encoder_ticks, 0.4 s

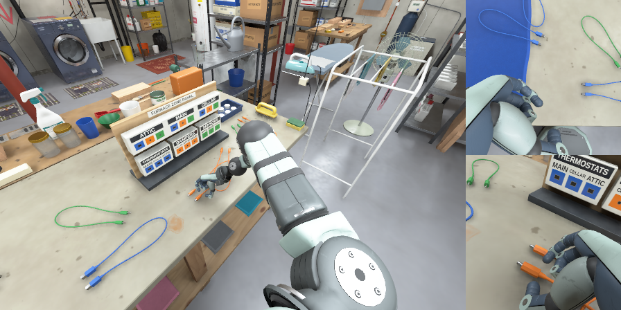R joints 100 24 -21 75 -60 1 -8, 540 -285 28, -8 53 -84, 99 16 0, 18, tips 14 18 91, 14 60 92, 5 37 62, -8 34 56. L joints 164 45 10 91 45 -58 8, 461 331 345, -21 -78 -59, -58 -39 72, 22, tips 13 -15 91, 14 -63 91, 5 -37 63, -8 -34 56. Torso joints 827. Base. Head -43 43. Camera 116 -56 685, 53 -50 -68, -68 -73 0
3190,2318,1813,2897,1369,2063,1953,18,14,18,91,14,60,92,5,37,62,-8,34,56,3918,2562,2162,3083,2555,1387,2140,22,13,-15,91,14,-63,91,5,-37,63,-8,-34,56,827,0,0,2048,1559,2538

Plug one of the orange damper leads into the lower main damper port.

3171,2314,1824,2879,1375,2069,1952,18,14,18,91,14,60,92,5,36,62,-8,34,56,3919,2562,2162,3084,2555,1387,2140,22,13,-15,91,13,-63,91,5,-37,63,-9,-33,55,827,0,0,2048,1559,2538
